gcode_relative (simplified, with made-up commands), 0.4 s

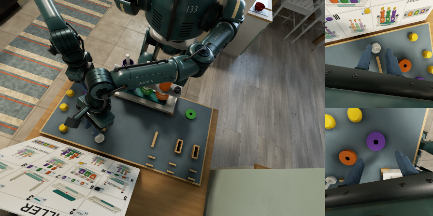R 434 -258 852, 0 0 -100, -99 -17 0, 70. L 625 -133 900, 39 -19 -90, -44 -90 0, 30. Base. Camera 702 63 1416, -41 2 -91, -28 95 14

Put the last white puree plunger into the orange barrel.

T1 G91 G1 X6.5 Y-17.8 Z-31.4 A-0.1 B-0.1 C0.0 S69.6
T2 G91 G1 X0.5 Y0.1 Z-0.3
